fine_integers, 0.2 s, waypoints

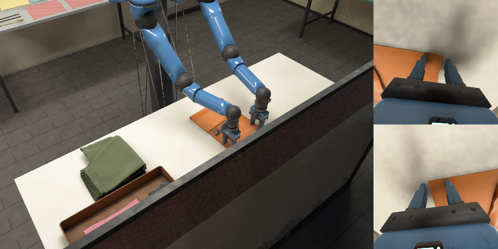R 642 -173 16, -1 0 -100, -100 7 1, 46. L 654 48 15, -2 1 -100, 100 -8 -2, 46. Base. Camera 1312 -1109 1246, -52 50 -69, 69 72 0
64230,-17260,1554,21355,-22923,-139,4599,65354,4775,1528,-22960,-21225,132,4627,0,0,0

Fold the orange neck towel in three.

63947,-17267,1354,21214,-22985,-207,3709,65071,4769,1328,-23017,-21276,271,3737,0,-8,0
